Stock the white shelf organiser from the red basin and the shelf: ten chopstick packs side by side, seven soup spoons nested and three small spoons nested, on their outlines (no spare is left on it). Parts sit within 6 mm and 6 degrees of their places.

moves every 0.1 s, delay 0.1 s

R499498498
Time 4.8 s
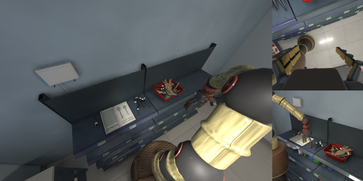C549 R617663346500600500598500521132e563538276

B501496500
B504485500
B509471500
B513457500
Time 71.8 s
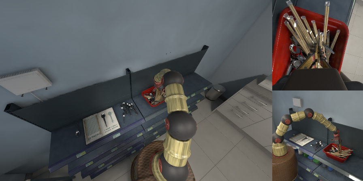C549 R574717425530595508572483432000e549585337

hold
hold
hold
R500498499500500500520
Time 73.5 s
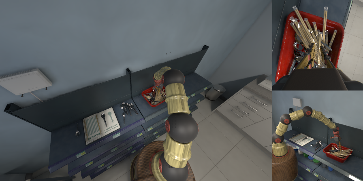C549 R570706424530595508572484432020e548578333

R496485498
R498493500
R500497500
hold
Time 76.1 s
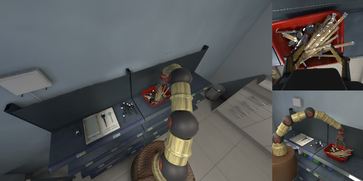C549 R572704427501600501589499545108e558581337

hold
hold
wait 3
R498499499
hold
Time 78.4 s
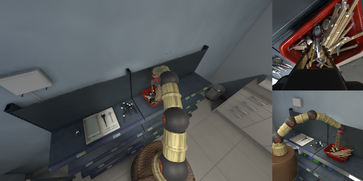C549 R555712427507599484600493498023e548592346

R501506498501500500500
R502514497
R502518495501500500500
R502516496
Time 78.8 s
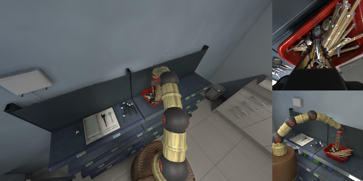C549 R556716427507599485600493498023e548594346

R501512497
R500509497
R500504498
hold
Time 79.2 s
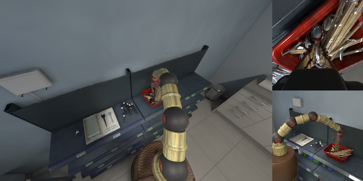C549 R556721426507599486600493498023e549595347

hold
R500500498500500500486
hold
hold
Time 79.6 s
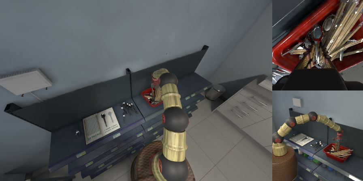C549 R556721426507599486600493498023e549596347

hold
hold
hold
hold
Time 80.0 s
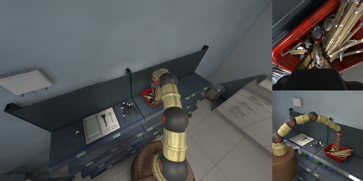C549 R556721426507599486600493498016e549596347

hold
hold
hold
hold
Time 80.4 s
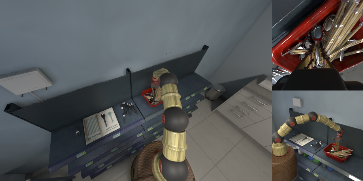C549 R556721426507599486600493498015e549596347

hold
R500490498
R500480498501500500500
R499466500505500505500
R497458498509500511500
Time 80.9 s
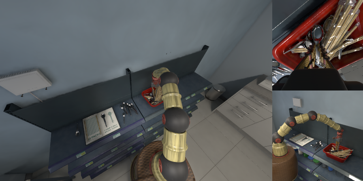C549 R556715426505599488600495498015e549590343

R490455494511497514500
R481459489511491514500
R469472484506482509500
R460484481502475504500
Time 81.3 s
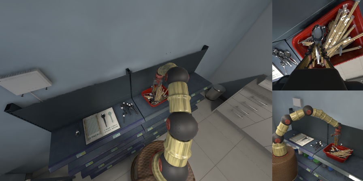C549 R548699423487599502598512512015e550574333

R457494480499473500500
R462496481499476500500
R472496484500482500500
R482497488500488501500
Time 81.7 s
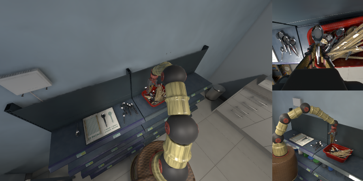C549 R534698415488599497589512544015e545571329

R492497493500494501500
hold
R501499499
R501499500500500500500
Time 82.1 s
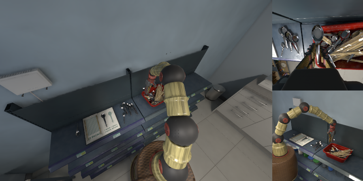C549 R531697414487599496586513549015e543570329

R499498498
R492499494
R482500488
R471503481
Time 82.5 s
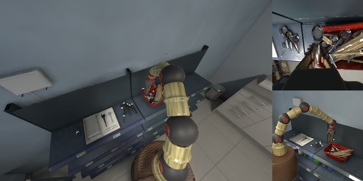C549 R528698412487599496586513549015e541570327

R461503477
R452505472
R446506468
R443507466
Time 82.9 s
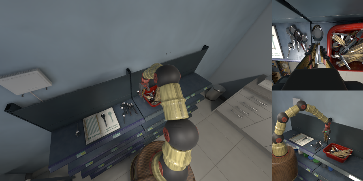C549 R509701401488599496586512549015e532566322

R443507466
R443507466
R444507467
R444507467
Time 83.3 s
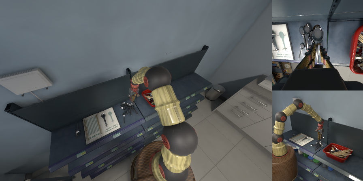C549 R485704388488599497586512549015e521565317

R444507466
R444506466
R444506466
R444506466
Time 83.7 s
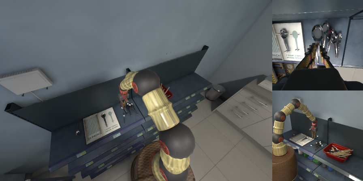C549 R461708374489599496586512549015e509566312

R444506467
R444506468
R446506469
R452506472
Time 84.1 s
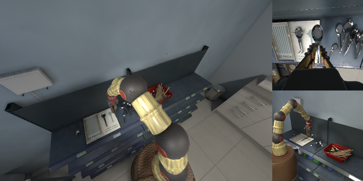C549 R438712360489599496586512549015e497569307

R461507476
R474510484
R485514490
R493515496
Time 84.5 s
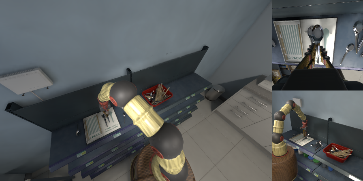C549 R426717353488599496586512549015e489573305

R498515498
R500508499
hold
hold
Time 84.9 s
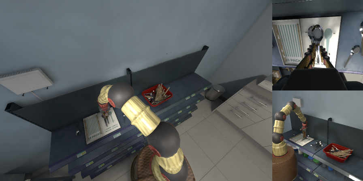C549 R425721353488599496586513549015e488576306

hold
hold
hold
R502499500
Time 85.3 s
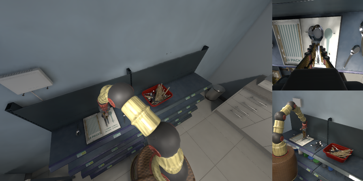C549 R425721353488599496586513549015e487576306

R503498500
R503498500
hold
hold
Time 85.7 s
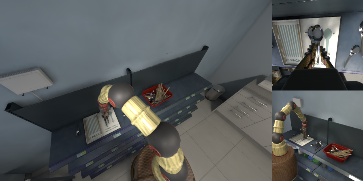C549 R425721353488599496586513549015e488576306

hold
R495499496498499499500
R488501493496499499500
R484504491495499499500
R486508492495499499500
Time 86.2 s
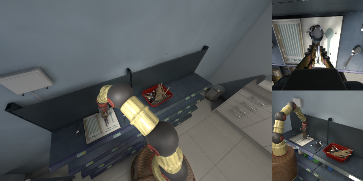C549 R421722351489599492586513549015e484579307

R492512495497500500500
R499514498
R503512498
R502507499
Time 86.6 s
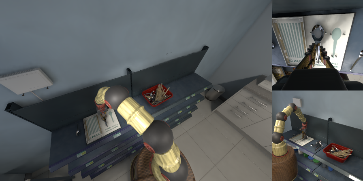C549 R419728350490599488586514549015e482584309

hold
R501500500500500500511
hold
hold
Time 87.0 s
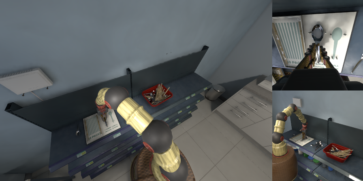C549 R418730350490599488586515549015e481585309

hold
hold
hold
hold
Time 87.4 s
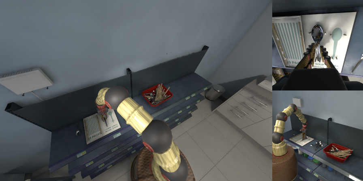C549 R419730350490599488586515549026e481585309

R501498499
hold
hold
R502487499
R503476499501500500540
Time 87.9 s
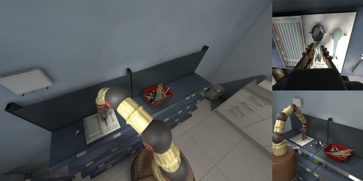C549 R419729350490599488586515549026e482584309

R511466503501501500540
R524465507500502500540
R541469516500504499540
R556478521501505498540
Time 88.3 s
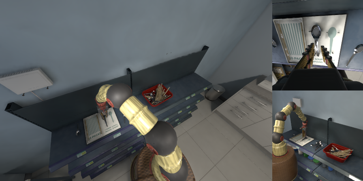C549 R425717352489599490587514547027e490574307

R564484524501506498540
R565485525501506498540
R565485525501506498540
R565485524501507498540
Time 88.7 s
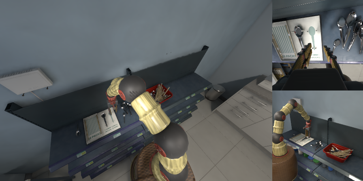C549 R450710363490599492591512540057e504566309

R566485524501507497540
R566484525501506497540
R566484525501506497500
R566484526502506497500
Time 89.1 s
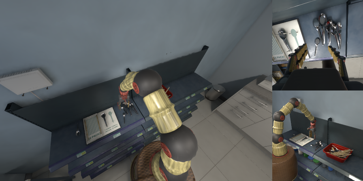C549 R476704374492599494594510531093e518561310

R566485525502507497500
R566485525501507498500
R566485525501507498500
R566486526502506497500
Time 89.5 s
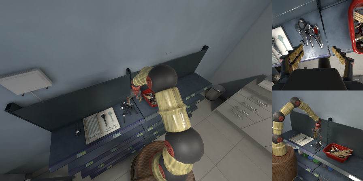C549 R503698384493600496597508522110e531558312

R567488525502506497500
R567491525501506497500
R567495526501507497500
R567499526501506497500
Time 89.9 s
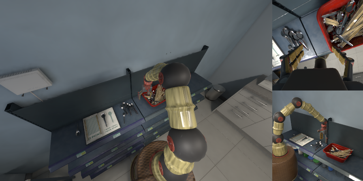C549 R530694395495600499599505513110e541559316

R567501526501505497500
R568501526501504498500
R567501526501504498500
R565502525501503498500
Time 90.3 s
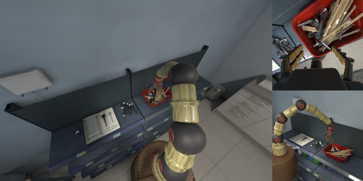C549 R557695406497600499600503506110e553564322

R557502522501502498500
R548501518501502498500
R534500513501502498500
R522499508
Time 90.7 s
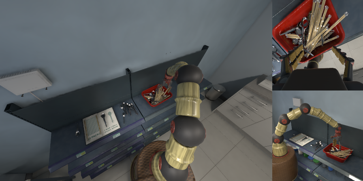C549 R579696415499600500600501503110e562571328

R510499503
hold
R499498499
hold
